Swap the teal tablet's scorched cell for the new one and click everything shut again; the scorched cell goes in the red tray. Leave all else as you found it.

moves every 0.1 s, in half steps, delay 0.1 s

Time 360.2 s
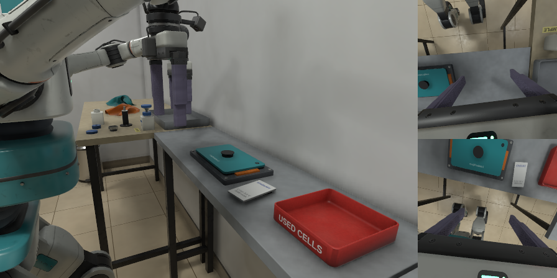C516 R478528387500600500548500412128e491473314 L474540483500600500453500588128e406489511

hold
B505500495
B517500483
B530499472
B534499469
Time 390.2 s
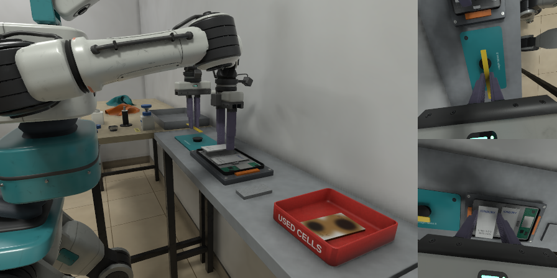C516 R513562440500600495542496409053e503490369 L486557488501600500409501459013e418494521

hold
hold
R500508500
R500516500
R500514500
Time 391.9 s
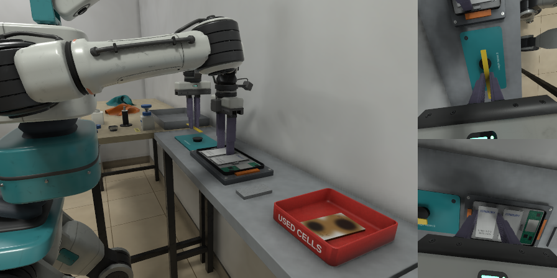C516 R513566441500600500542500409053e504492367 L486557488501600500409501459013e418494521

hold
R500502500500500500510
R500502500500500500506
hold
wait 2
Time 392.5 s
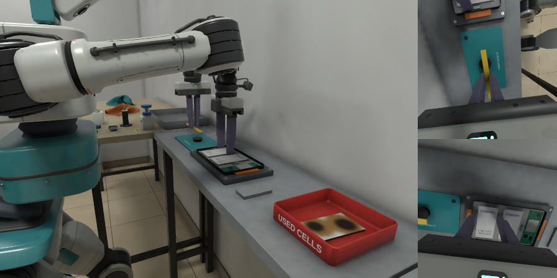C516 R513566441500600500542500409063e504492366 L486557488501600500409501459013e418494521

hold
R500498500
R500486500
R500470500500500500504
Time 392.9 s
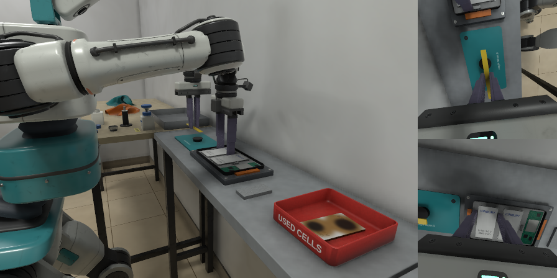C516 R513565441500600500542500409059e504492366 L486557488501600500409500459013e418494521

R502452496
R503444486500500500509 L501500498
R509456463 L505500487
R514472439500500500506 L513500473
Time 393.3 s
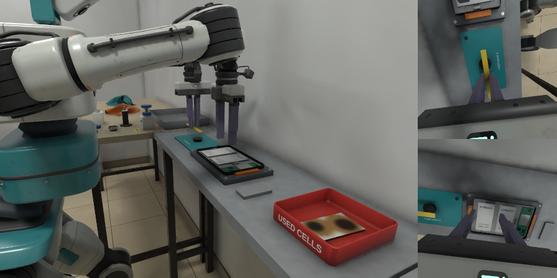C516 R514554437500600500542500409068e505487362 L486557487501600500409501459013e419494521

R521480416 L524500451
R523482401499500502506e510484405 L533500429
R523482395 L539500414
R523482395500500500506 L541500409
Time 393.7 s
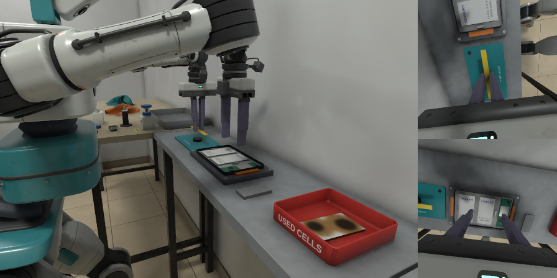C516 R520550414500600501542500409086e507484342 L494557470500600500409500459013e430493514

R523482395 L541502409
R524482393497500501506 L541502409
R523482395 L544500408e559492433
R523482395497500501506 L544500408
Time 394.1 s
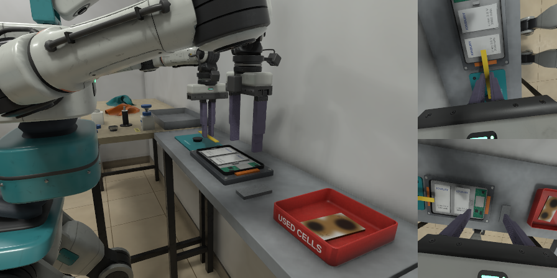C516 R525546390500600500542500409098e504484321 L503558450500600500409500459013e444492500

R523482399e472502420 L541500409
R520486407e470500430 L539502414
R515490431e477504450 L532506433
R508494458 L521514453
